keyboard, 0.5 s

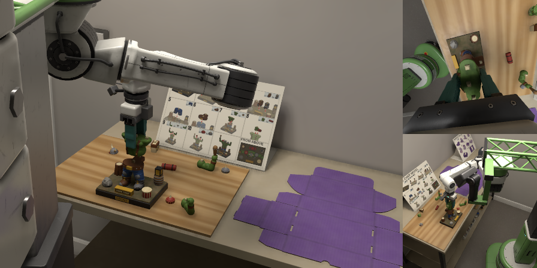R -149 627 1244, 0 100 0, 39 0 92, 46. Base. Camera 1651, 3 43 90, 100 -7 0

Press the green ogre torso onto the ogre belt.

> a7 f15 s2 q3 x4
